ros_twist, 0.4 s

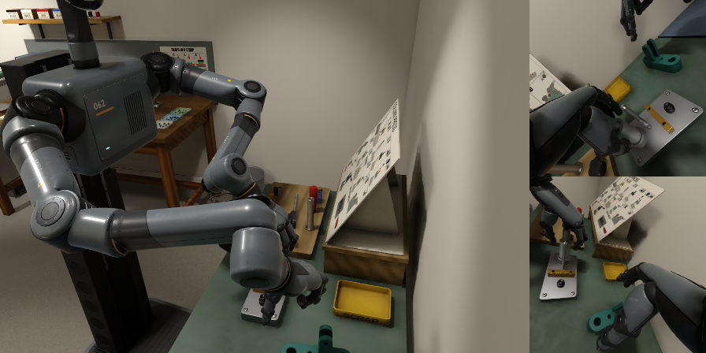R 683 -241 172, -12 5 -99, 50 86 -2, 96, tips 17 -12 122, 29 106 124, 6 106 125, -13 40 67. L 561 -36 116, 2 4 -100, -100 1 -2, 46, tips 16 -16 124, 26 -78 125, 6 -79 124, -13 -40 67. Base. Camera 866 -736 742, -36 80 -48, 92 39 -4

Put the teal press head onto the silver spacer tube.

right_twist: {linear: {x: 0.002, y: -0.006, z: 0.011}, angular: {x: 0.05, y: 0.12, z: -0.33}}
right_gripper: {position: 0.063}
right_thumb: {thumb_x: 0.000, thumb_y: 0.039, thumb_z: 0.001}
right_index: {index_x: -0.004, index_y: -0.035, index_z: 0.001}
right_middle: {middle_x: 0.000, middle_y: -0.044, middle_z: 0.000}
right_ring: {ring_x: 0.000, ring_y: 0.000, ring_z: 0.000}
left_twist: {linear: {x: 0.001, y: 0.014, z: 0.046}, angular: {x: 0.00, y: 0.00, z: -0.01}}
left_gripper: {position: 0.047}
left_thumb: {thumb_x: 0.000, thumb_y: 0.000, thumb_z: 0.000}
left_index: {index_x: 0.000, index_y: 0.000, index_z: 0.000}
left_middle: {middle_x: 0.000, middle_y: 0.000, middle_z: 0.000}
left_ring: {ring_x: 0.000, ring_y: 0.000, ring_z: 0.000}
cmd_vel: {linear: {x: 0.000, y: 0.000}, angular: {z: 0.000}}
